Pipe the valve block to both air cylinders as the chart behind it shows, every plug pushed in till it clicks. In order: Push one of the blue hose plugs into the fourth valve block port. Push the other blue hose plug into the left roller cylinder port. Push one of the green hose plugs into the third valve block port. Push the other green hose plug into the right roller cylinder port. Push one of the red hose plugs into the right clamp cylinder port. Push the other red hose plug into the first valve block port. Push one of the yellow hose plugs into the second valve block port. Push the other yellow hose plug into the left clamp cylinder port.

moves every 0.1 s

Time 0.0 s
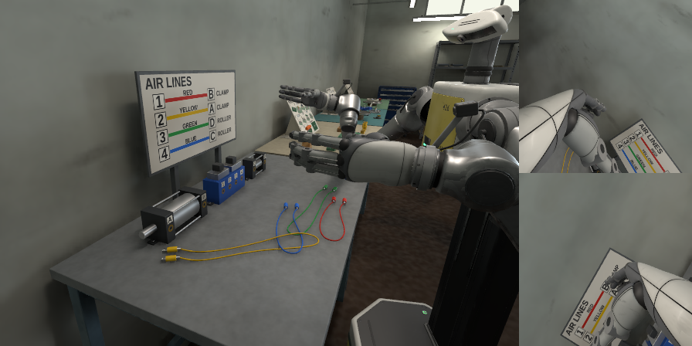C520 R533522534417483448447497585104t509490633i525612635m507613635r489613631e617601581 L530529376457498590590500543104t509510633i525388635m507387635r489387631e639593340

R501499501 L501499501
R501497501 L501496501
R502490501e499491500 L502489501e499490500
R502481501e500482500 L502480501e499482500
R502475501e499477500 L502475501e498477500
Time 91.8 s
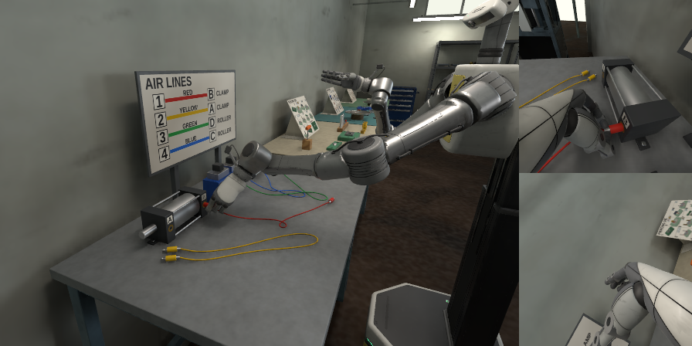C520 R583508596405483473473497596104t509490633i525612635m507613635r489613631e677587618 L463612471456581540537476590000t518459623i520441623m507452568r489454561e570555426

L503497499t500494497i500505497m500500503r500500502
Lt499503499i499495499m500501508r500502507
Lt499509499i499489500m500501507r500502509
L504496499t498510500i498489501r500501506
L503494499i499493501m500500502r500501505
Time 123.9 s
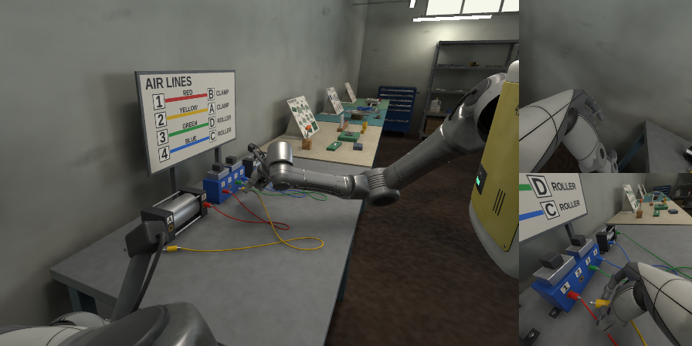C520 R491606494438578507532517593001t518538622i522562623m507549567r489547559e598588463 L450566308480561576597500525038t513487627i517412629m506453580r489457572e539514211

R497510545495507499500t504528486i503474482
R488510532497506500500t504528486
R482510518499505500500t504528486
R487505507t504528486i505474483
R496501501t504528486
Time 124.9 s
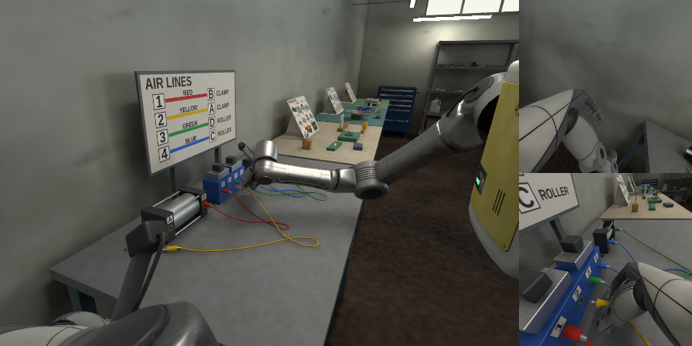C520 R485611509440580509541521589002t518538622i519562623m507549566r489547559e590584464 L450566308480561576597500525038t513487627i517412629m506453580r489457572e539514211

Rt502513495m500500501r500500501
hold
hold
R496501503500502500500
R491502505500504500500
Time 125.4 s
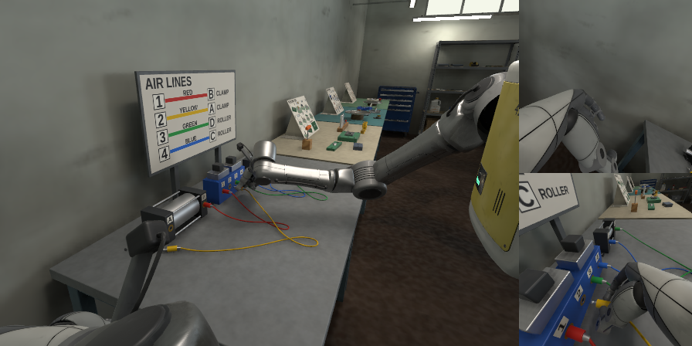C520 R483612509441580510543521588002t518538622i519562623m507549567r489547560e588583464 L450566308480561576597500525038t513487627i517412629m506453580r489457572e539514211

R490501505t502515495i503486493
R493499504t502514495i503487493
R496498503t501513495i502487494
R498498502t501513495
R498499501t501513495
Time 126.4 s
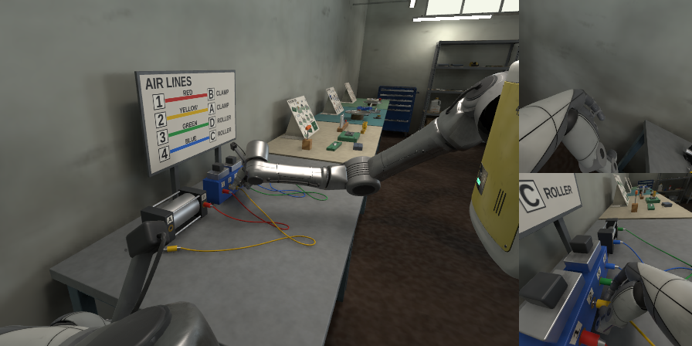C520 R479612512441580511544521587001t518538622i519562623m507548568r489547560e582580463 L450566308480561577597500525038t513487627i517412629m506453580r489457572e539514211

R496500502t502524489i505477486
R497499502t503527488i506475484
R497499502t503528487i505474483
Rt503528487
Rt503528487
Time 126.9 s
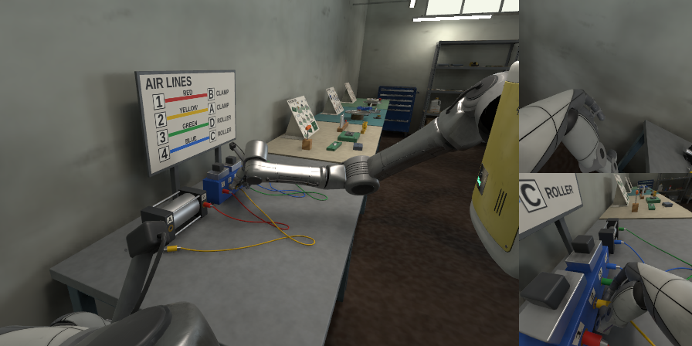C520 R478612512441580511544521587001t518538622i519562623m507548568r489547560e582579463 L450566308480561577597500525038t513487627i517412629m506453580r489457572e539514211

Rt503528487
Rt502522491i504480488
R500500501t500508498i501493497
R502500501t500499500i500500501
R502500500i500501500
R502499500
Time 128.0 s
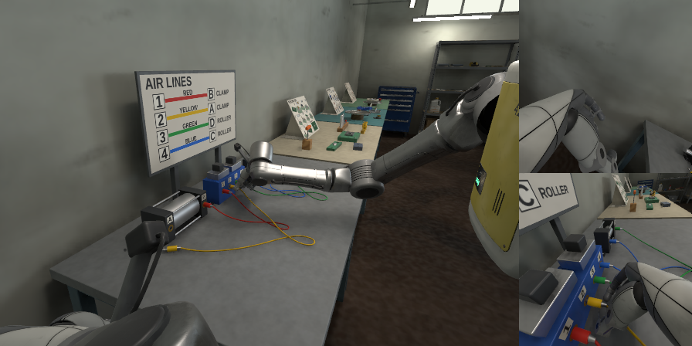C520 R483612510441580511544521587006t517534622i519565623m507548568r489547560e586582463 L450566308480561577597500525038t513487627i517412629m506453580r489457572e539514211

Ri500502500m500499506r500498505
Rr500497507
Rm500500507r500499507
Ri499502500m500500506r500499506
Rt500502501i500497501m500500506r500499505
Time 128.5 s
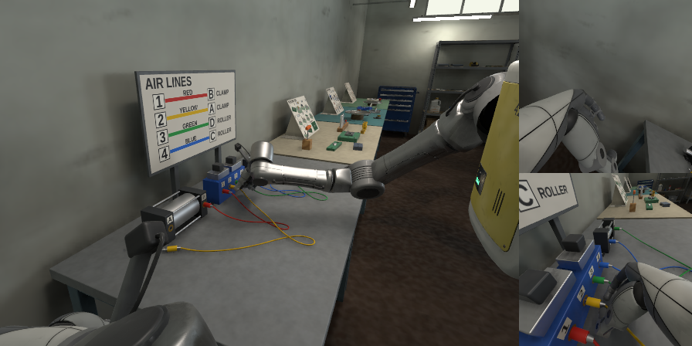C520 R483612510441580511544521587007t517534622i518567623m507547577r489545569e586583463 L450566308480561577597500525038t513487627i517412629m506453580r489457572e539514211

R501500501t500503501i500496501
Rt501504500i501495500
R500500501t501505500i501494499
Rt501505500i501494500
R500499501t501505500i500495500
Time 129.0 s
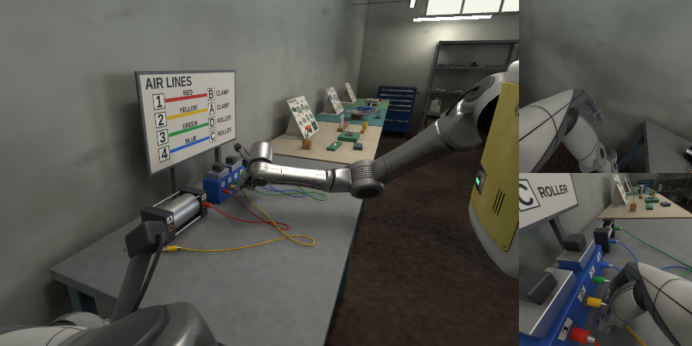C520 R482612510441580511544521587000t518539623i520560625m507547580r489544571e586582463 L450566308480561577597500525038t513487627i517412629m506453580r489457572e539514211

R499499501t500503499i500497499
R496499502t501510496i501491495m500500498r500500498
R494499502t502516494i503486492m500500496r500500497
R492498502t502517493i503485491
R490498502t502517493m500500497r500500497
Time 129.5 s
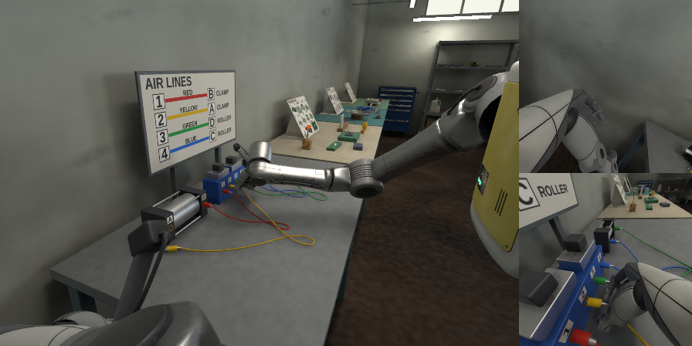C520 R482612511441580511545521587000t518540623i522559624m507547576r489544568e585582463 L450566308480561577597500525038t513487627i517412629m506453580r489457572e539514211

R488498502t502517493m500500497r500500497
R488498502t502517493i501485492m500500497r500500497
Rt502517493m500500497r500501497
R496498501t502517494m500500497r500501497
R503498500t502516494m500500497r500501497
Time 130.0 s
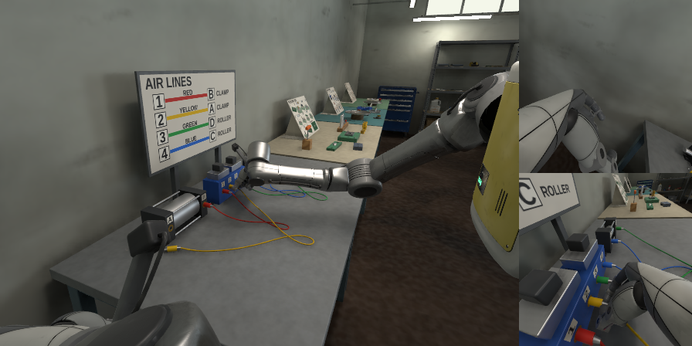C520 R481612510441580511544521587000t518541623i520559623m507547572r489545563e583581462 L450566308480561577597500525038t513487627i517412629m506453580r489457572e539514211

R507498500t502516494m500500497r500501497
Rt502516493m500501497
Rt501511495i501489495r500501498
R504498499t501510496i501490496m500501498r500501499
Rt501511495i502489495
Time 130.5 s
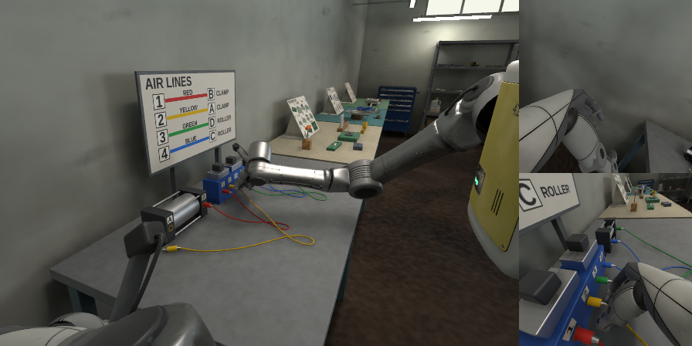C520 R481612510441580511544521587000t518541623i519559624m507548568r489546560e585582463 L449566308480561576597500525038t513487627i517412629m506453580r489457572e539514211

Rt501510495i502491495m500500501r500500501
Rt500502497i500499497m500501504r500498505e500498503
R504498500t499494499i499509499m500499509r501497507
R504497500t498491499i498512500m500499507r500499506
R504496500t498491500i498511501r500499506
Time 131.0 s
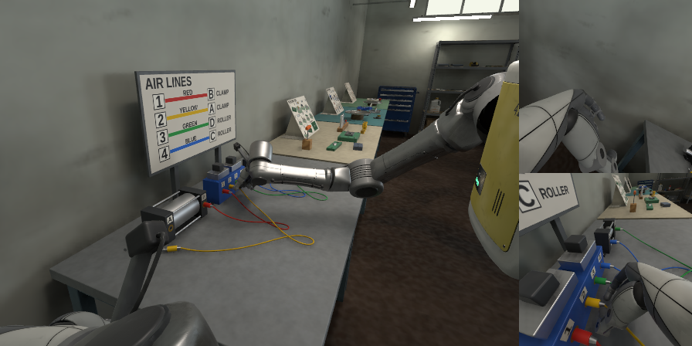C520 R482611510441580511544521587008t517534622i518568623m507548576r489544567e586582464 L450566308480561577597500525038t513487627i517412629m506453580r489457572e539514211

R503496500i499505501m500500502r500500505
R505490497t500498500i500502500m500500502
R509480492501499501500i500501500m500500502
R509478480503497502500t500501500m500500502
R505484462506494504500i500499500m500500503
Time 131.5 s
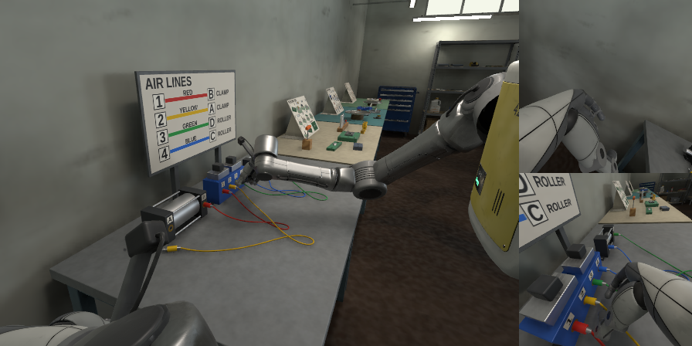C520 R485604504439578512541519589012t516531622i518571624m507547578r489544571e589583464 L450566308480561577597500525038t513487627i517412629m506453580r489457572e539514211

R500490449508491506500i500499500m500500502e512515489
R497494445509490507500e511515488
R497496445509490507500e509514487
R497496444508490507500e507514486
R496496445508490507500e503512485
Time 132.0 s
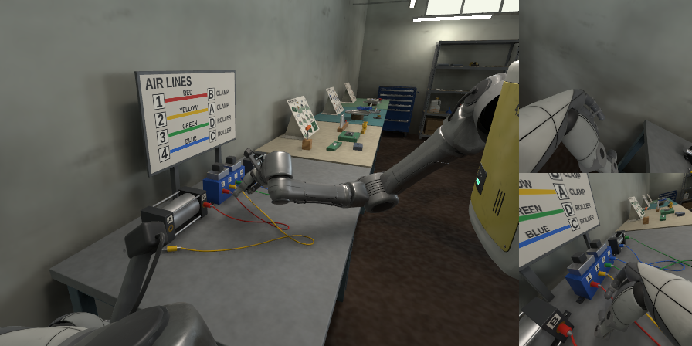C520 R482600474428568512523507597012t516531622i518571624m507547580r489544572e594591457 L450566308480561577597500525038t513487627i517412629m506453580r489457572e539514211

R493497446508490506500e499510485
R487501448506489504500e492505485
R477506453503489501500e483500484
R471510457501489498500e476497484
R468511459500488496500e473495483
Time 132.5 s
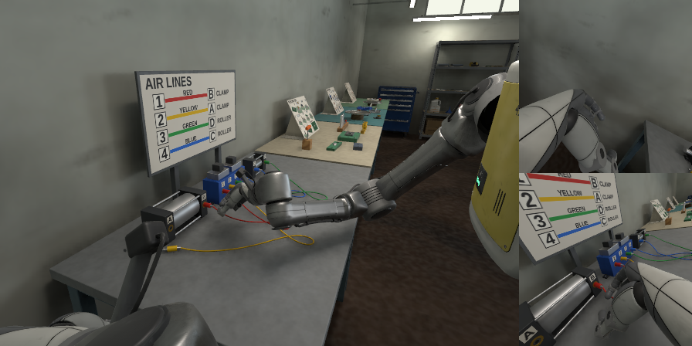C520 R470603448425566503504499600012t516531622i518571624m507547580r489544572e588593449 L450566308480561576597500525038t513487627i517412629m506453580r489457572e539514211

R467512460500488496500e472493482
R467511460500489496500e471490482
R467511460500489496500e470489480
R467511460499489496500e470488479
R475508469499492497500
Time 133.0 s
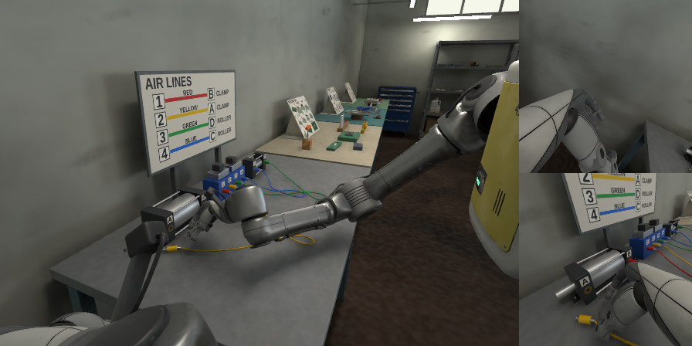C520 R451610426431572489484500599012t516531622i518571624m507547580r489544572e573589439 L450566308480561576597500525038t513487627i517412629m506453580r489457572e539514211

R489503485
R499500498500498500500
hold
hold
R494504499499499500500
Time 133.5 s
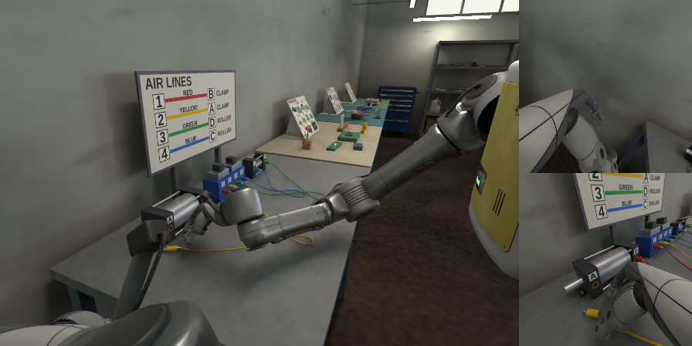C520 R450611425432572487481500598012t516531622i518571624m507547580r489544572e570588437 L450566308480561576597500525038t513487627i517412629m506453580r489457572e539514211

R488509499499498500500
R486510499500497500500
R487510500500497500500
R490510500500498500500
R494509499
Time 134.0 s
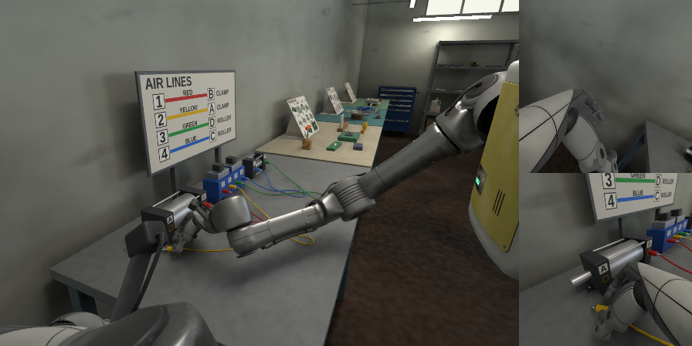C520 R442617424433573484477500597012t516531622i518571624m507547580r489544572e566585434 L450566308480561576597500525038t513487627i517412629m506453580r489457572e539514211

R497509499
R499508500
R501507501
R502505500
R502503500
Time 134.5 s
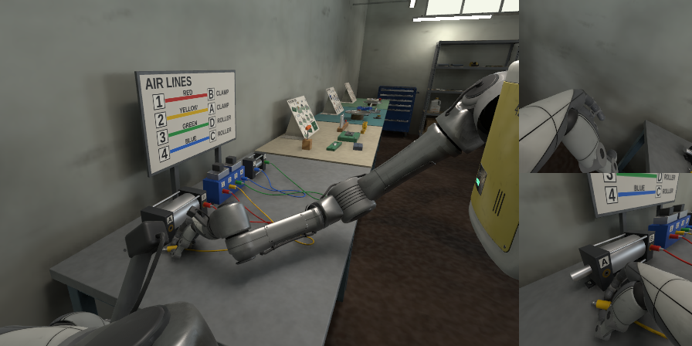C520 R441621424433572484477500597012t516531622i518571624m507547580r489544572e566586432 L450566308480561577597500525038t513487627i517412629m506453580r489457572e539514211

hold
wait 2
R501501500t500503500i500497500
R500500500t501505500i501495500
hold
Rt501505500i501495500
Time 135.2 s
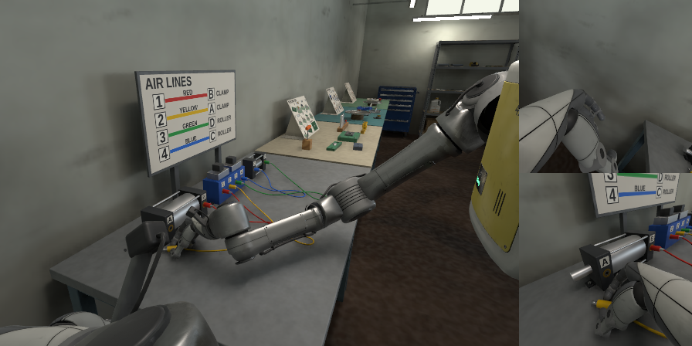C520 R441621424433573484477500597006t517535622i519567624m507547580r489544572e565585432 L450566308480561577597500525038t513487627i517412629m506453580r489457572e539514211

Rt501504500i500495500
Rt501504500i500495500
Rt500505498i500495497r500500499
Rt501516493i503485491m500500497r500500497
Rt503526488i506476484
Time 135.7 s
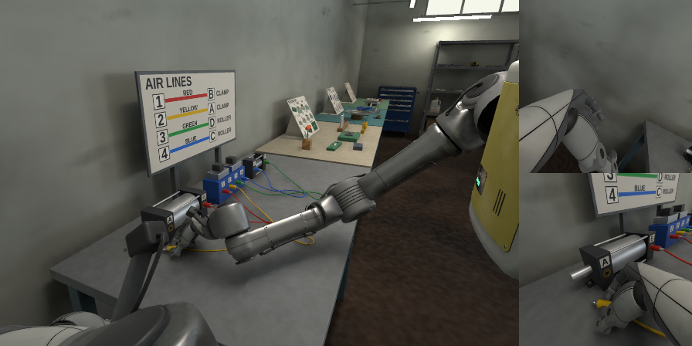C520 R441621424433573484477500597001t518538622i519563623m507547579r489544571e565585432 L450566308480561577597500525038t513487627i517412629m506453580r489457572e539514211

R501499500t503528486i506475483m500500496r500500497
R501495500t503527487i506475484m500500497r500500497e497497502
R502491501t503527487m500500497r500500497e498496504
R506485505499501500500t502522490i505479488m500500497r500500497e501498507
R510481508499503500500t501517494i503483492m500500497r500501497e503500507
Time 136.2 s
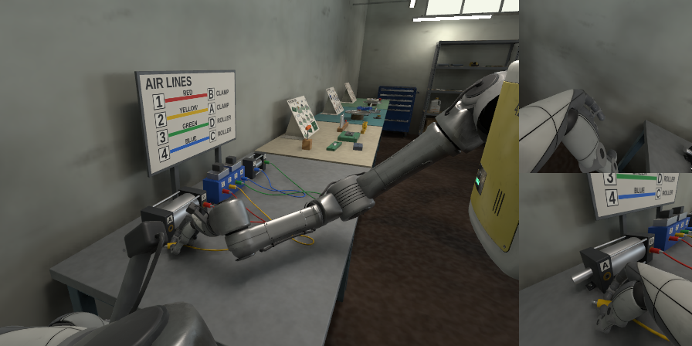C520 R442617424433572484478501597000t518539621i519563623m507547574r489544566e566585434 L450566308480561577597500525038t513487627i517412629m506453580r489457572e539514211

R511485508497509500500t501513495i503487494m500500497r500501497e500501499
R508491505495514500500t501516494i503484492m500500497r500501497
R506495503494517500500t501519492i503481490m500500497r500501497
R505496503494517500500t502522490i504478487m500500497
R505497503494517500500t502525488i505476485m500501498r500501498
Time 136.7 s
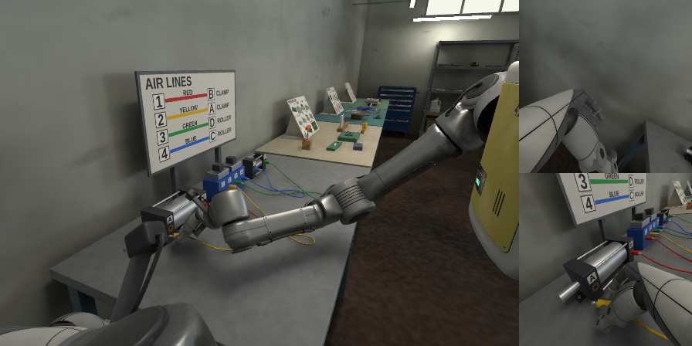C520 R446613427430571494501509600000t518539622i520563623m507548569r489546561e564585429 L450566308480561577597500525038t513487627i517412629m506453580r489457572e539514211

R506497504493517500500t503527486i505474483r500501499
R506497504493518500500t503527486
R506496503494518500500t503527486
R505496503494517500500t503527487e486489485
R504496503494516500500t503527487e486487491
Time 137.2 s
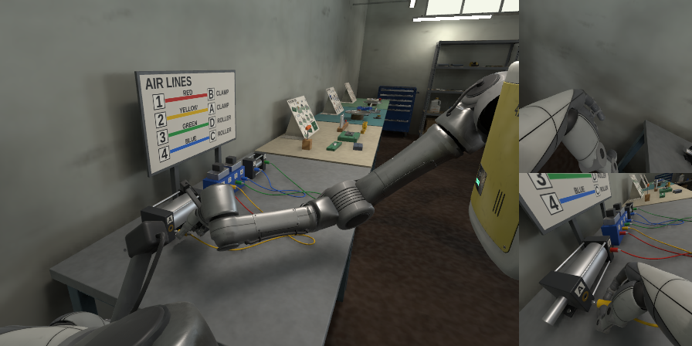C520 R448612430430571508532522592000t518539622i519563623m507548568r489547560e559583420 L450566308480561577597500525038t513487627i517412629m506453580r489457572e539514211

R504497502497510500500t503527487e490490495
Rt503527487
Rt502525488i505477486
R501499501500500499500t502520491i504481489m500501499r500501499
Rt501515494i503486493m500501498
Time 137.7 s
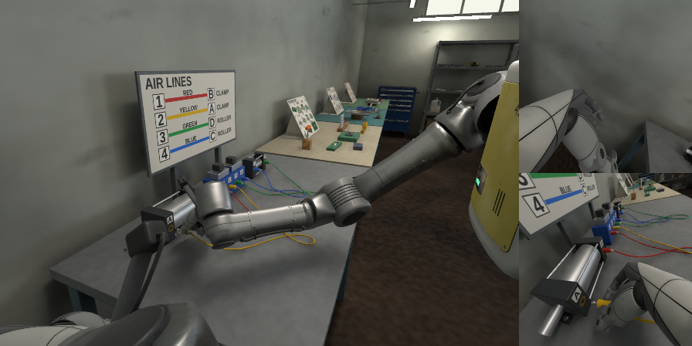C520 R449611430431572512540524588001t518539622i519563623m507549568r489547560e557581420 L450566308480561576597500525038t513487627i517412629m506453580r489457572e539514211

Rt500512496i502489495
Rt500512495m500499500
Rt500512495i501488494
R502498500t500513495r500499501
R503498501t500513495m500500501
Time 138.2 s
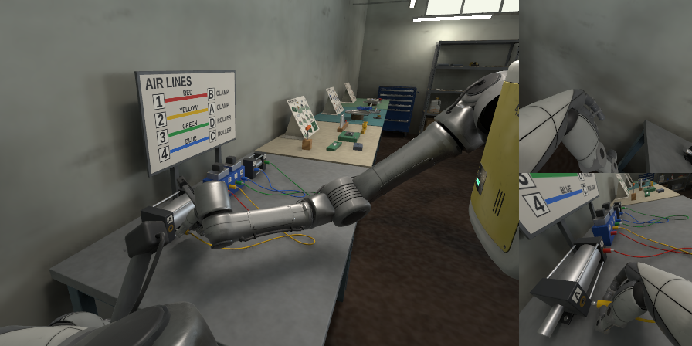C520 R449611430432572512541524588001t518538622i519563623m507548567r489547559e557581419 L450566308480561577597500525038t513487627i517412629m506453580r489457572e539514211

Rt500513495
Rt500513495
Rt500513495
Rt500513495
R498499501499501501500t500513495
R491500502499502501500t500513495e488486500
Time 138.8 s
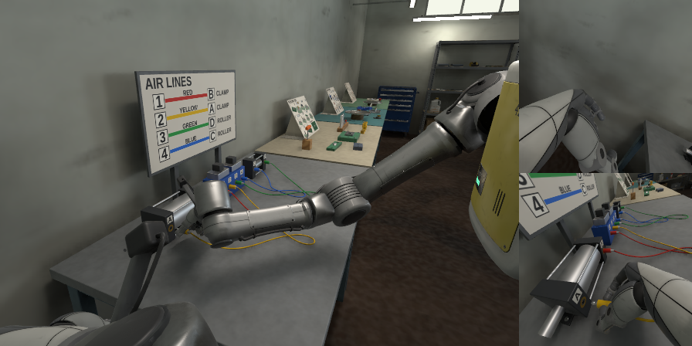C520 R448611431431572512541525588001t518538622i519563623m507549568r489547560e557580419 L450566308480561577597500525038t513487627i517412629m506453580r489457572e539514211

R488500504500502500500t500513495e484482501
R491499505t500514495i502487493e487486499
R495499504t500517493i503484491
R497498502t500516494i503485492
R498498502t500513495i502488494
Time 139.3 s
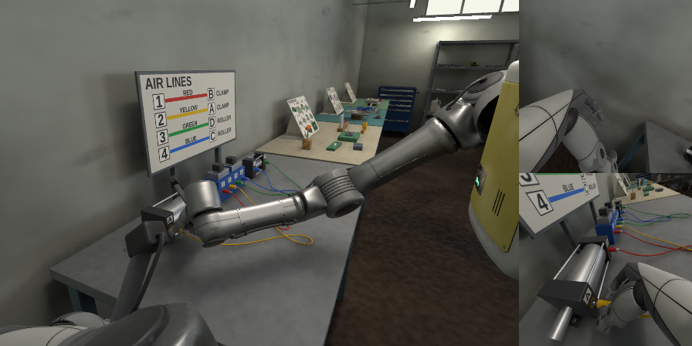C520 R443611432432572513543524587001t518538622i519563623m507549568r489547560e552575420 L450566308480561576597500525038t513487627i517412629m506453580r489457572e539514211

R499498502t500513495
R498499502t500513495e495493501
R498500502t500516494i503486492
R497499502t501518492i504483490
R497499502t501521491i504480489
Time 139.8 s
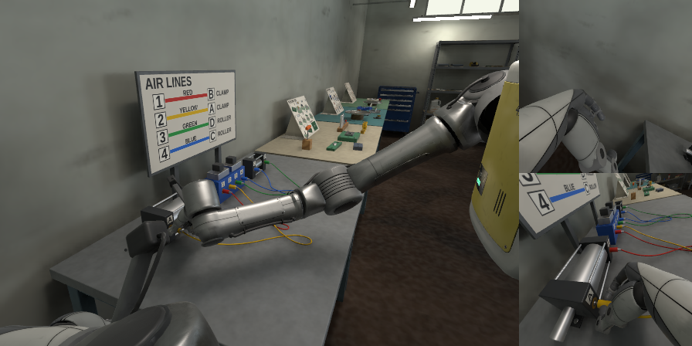C520 R442611433432572513543524587001t518539621i519563623m507549568r489547560e551573420 L450566308480561577597500525038t513487627i517412629m506453580r489457572e539514211

R496499503t502524489i505478487
R497499503t502526488i505476485
Rt502528487i505475484
R498499502t502527487
Rt502527487
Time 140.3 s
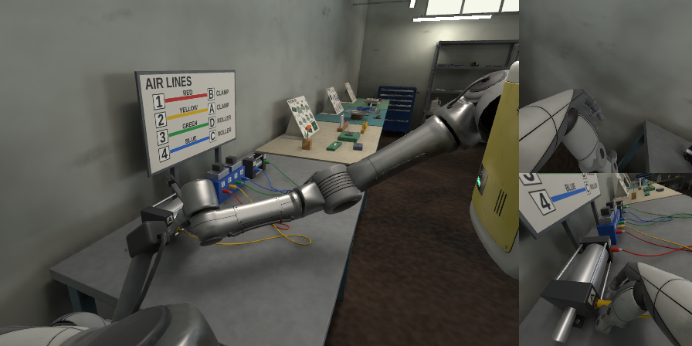C520 R441611433432572513543524587000t518539621i520562623m507549568r489547560e550572420 L450566308480561577597500525038t513487627i517412629m506453580r489457572e539514211

R498499502t502527487
Rt502527487
R499499502t501514494i502486493
R501499501t500499500i500499500
R502499500i500501500
hold
R504499499t500500499
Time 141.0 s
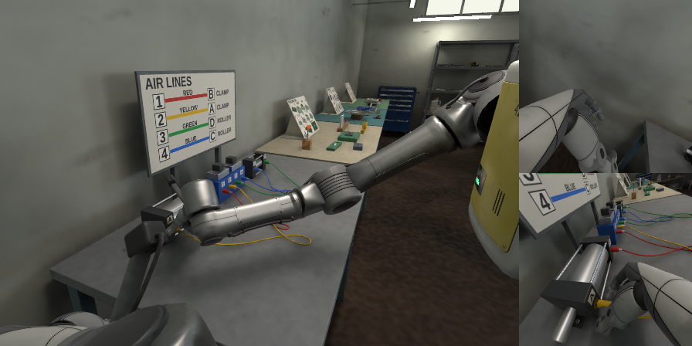C520 R442611433432572513543524587004t517537622i519564623m507549568r489547560e551573420 L449566308480561576597500525038t513487627i517412629m506453580r489457572e539514211

R508499497t500499500i500501500
R511500496
R513500495
R511500496
Rm500499503r500499502
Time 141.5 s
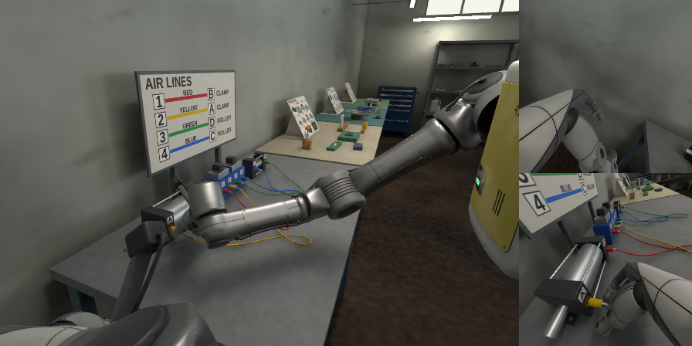C520 R446612431431572513542524587005t517536621i519565623m507549568r489547560e554577421 L450566308480561577597500525038t513487627i517412629m506453580r489457572e539514211

Ri500501500m500499506r500499505
Rt500499501m500500506r500499506
Ri499501501m500500507r500499506
R502499501t500502501i499497501m499499507r500498507
Rt501505500i500496500
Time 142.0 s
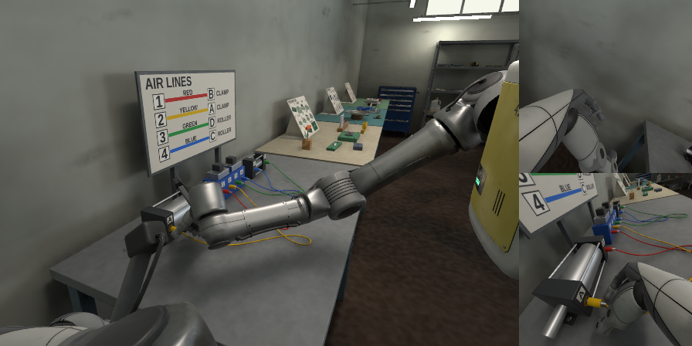C520 R446612431432572513543524587005t517535622i518566624m507547577r489544568e554577421 L450566308480561577597500525038t513487627i517412629m506453580r489457572e539514211

R501499502i501495500
Rt501505500i501494500
R500499501t501505500m500501501
Rt500501500i500499500
R499499502t501506497i501494496m500501499r500500499
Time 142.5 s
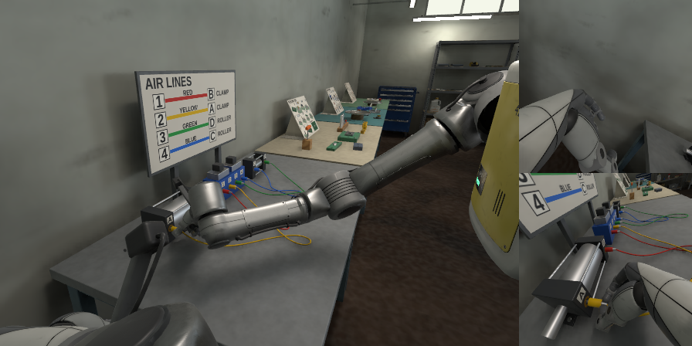C520 R446612431432572513542524587000t518540623i519562625m507547580r489543571e554577421 L450566308480561577597500525038t513487627i517412629m506453580r489457572e539514211

R497499503t501511495i502489494m500500497r500500497
R495499504t502515493i503485492m500500496
R493499504t502515494r500500497
R492499504t502515494m500500497r500500497
R490498504t502515494m500500497r500500497
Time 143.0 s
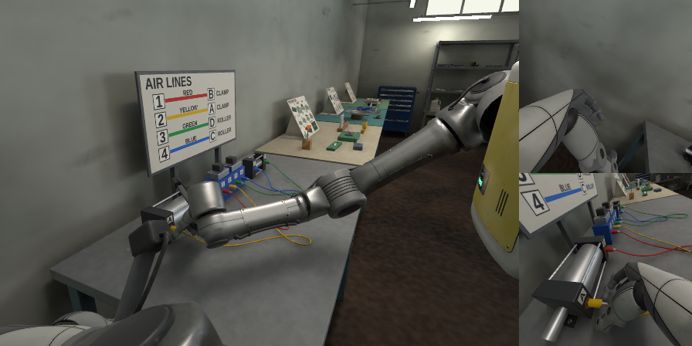C520 R446612432432572514543524587000t518539623i523561624m507547575r489543567e553576420 L450566308480561577597500525038t513487627i517412629m506453580r489457572e539514211

R490498504t502516494m500500497r500500497
R493499503500500500500t502517493i498486493m500500497r500501497
R498498502t502517493m500500497r500501497
R504499499t502517493m500500497r500501497
R506499499t502516493m500500497
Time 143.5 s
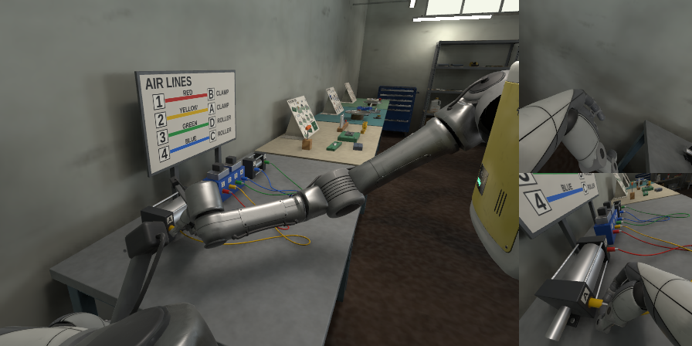C520 R444612432432572514543524587000t518540623i519560623m507547570r489544563e553575420 L450566308480561577597500525038t513487627i517412629m506453580r489457572e539514211

R505499499t502516493m500501498r500501498
Rt501511496i502491496m500501498
Rt501513495i502489495m500501499r500502499
Rt501514494i502488494
R504497500t501511495i502491495m500500501
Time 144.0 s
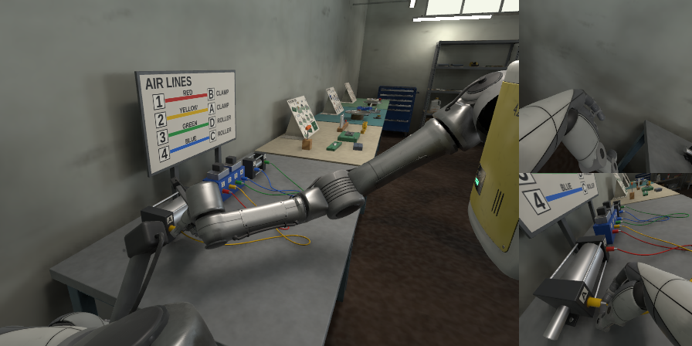C520 R445612432432572513543524587000t518541623i519559624m507548568r489547560e553576420 L449566308480561576597500525038t513487627i517412629m506453580r489457572e539514211

Rt498497501i499505501m500498503r500498504
R504497500t496481503i497522505m500499507r500497507
Rt496477504i497528505m500499510r500499506
R503497500t496477503i498523504m500500509r500499506
R503495500t498488501r500499505
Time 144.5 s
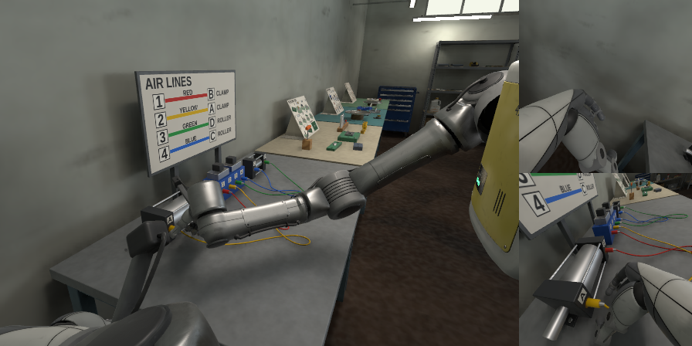C520 R446611432432572514543524587031t514519627i516586629m507546578r489544568e554576421 L450566308480561577597500525038t513487627i517412629m506453580r489457572e539514211

R505489499t499493500i500503500e500498505
R510481497
R518473493502498501500t500499501
R526469490506494502500
R531468488508491503500
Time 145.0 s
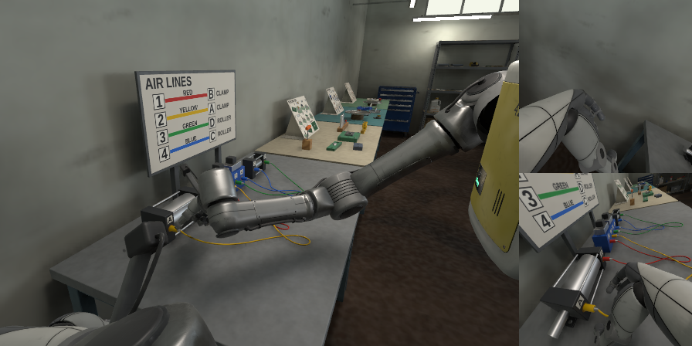C520 R453600428430570513539522590038t513513628i516589629m507547580r489543571e558580426 L450566308480561577597500525038t513487627i517412629m506453580r489457572e539514211

R534469486509490503500e518513518
R535469486510490503500e516509519
R535469486510490503500e514507518
R535468486510490503500e512505517
R536468486510490503500e510503516
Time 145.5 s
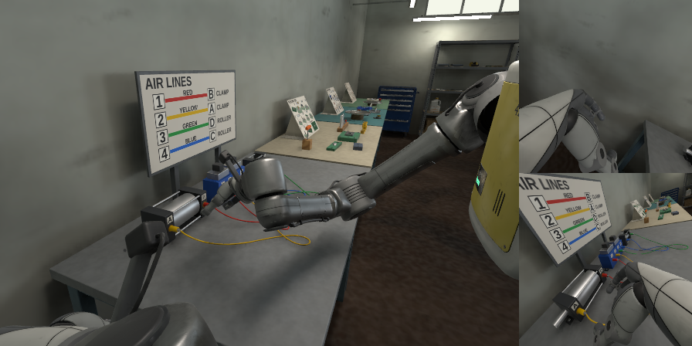C520 R471583420424564512520506598038t513513628i516589629m507547580r489543571e567586436 L450566308480561577597500525038t513487627i517412629m506453580r489457572e539514211

R528475489507492503500e507501512
R514488495503496501500
R503497499501499500500
hold
hold
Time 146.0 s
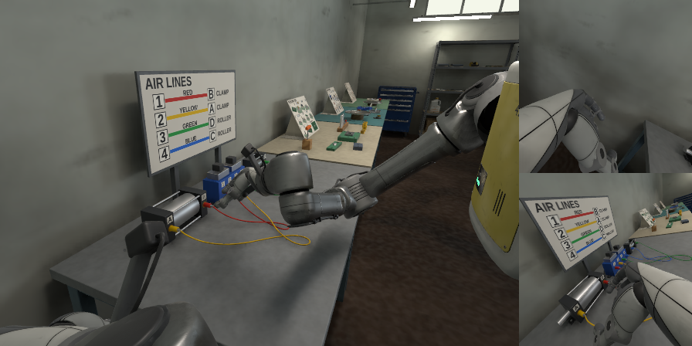C520 R477577417422562510513500599038t513513628i516589629m507547580r489543571e569586439 L450566308480561577597500525038t513487627i517412629m506453580r489457572e539514211

hold
hold
hold
hold
hold
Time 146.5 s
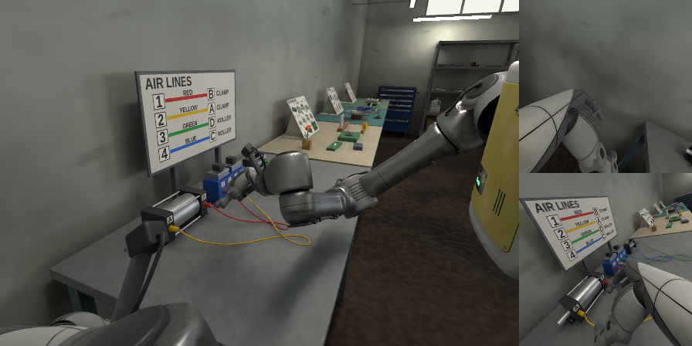C520 R477577417422562510513500599038t513513628i516589629m507547580r489543571e569586439 L450566308480561577597500525038t513487627i517412629m506453580r489457572e539514211

hold
hold
hold
hold
hold
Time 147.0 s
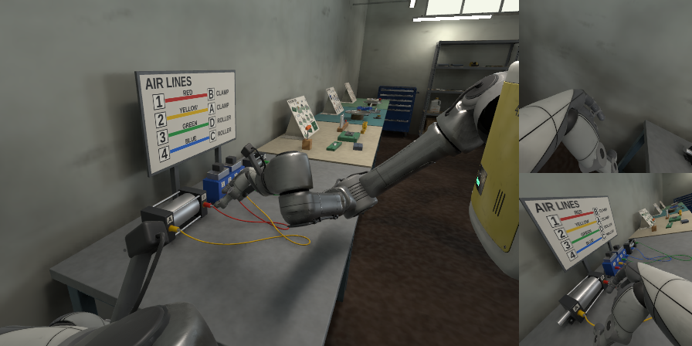C520 R477577417422562510513500599038t513513628i516589629m507547580r489543571e569586439 L450566308480561577597500525038t513487627i517412629m506453580r489457572e539514211

done
